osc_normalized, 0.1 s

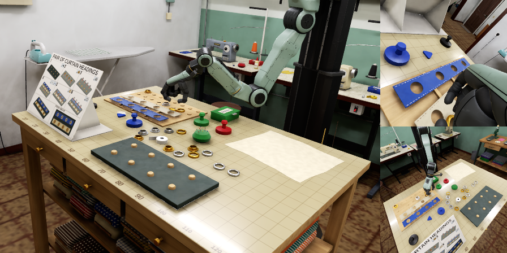R 636 -154 80, 0 0 -100, 65 -76 0, 18, tips 22 31 129, 23 82 131, 8 53 90, -14 48 79. Base. Camera 1356 1239 595, -47 -80 -37, -87 48 7

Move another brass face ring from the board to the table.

[-0.029, -0.067, -0.014, 0.002, -0.002, -0.104, 0.49, 0.000, 0.000, 0.000, 0.000, 0.000, 0.000, 0.000, 0.000, 0.000, 0.000, 0.000, 0.000, 0.000, 0.000, 0.000]
